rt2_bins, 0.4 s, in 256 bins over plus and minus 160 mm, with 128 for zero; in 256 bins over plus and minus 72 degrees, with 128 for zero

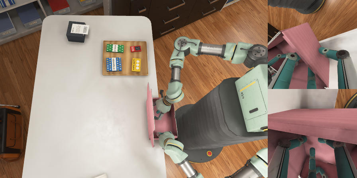R 505 -36 884, 32 21 -92, -83 53 -16, 36, tips 0 -26 147, 22 14 146, -22 13 147. L 477 103 898, 1 -39 -92, 0 92 -39, 14, tips 0 28 144, 7 -7 144, -3 -6 145. Base. Camera 746 258 2100, -9 -35 -93, -100 5 8

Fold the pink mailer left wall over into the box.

0 128 128 128 128 128 128 157 128 128 128 129 127 128 128 128 128 128 128 129 124 128 128 215 128 126 127 126 129 126 130 129 126 128 128 128
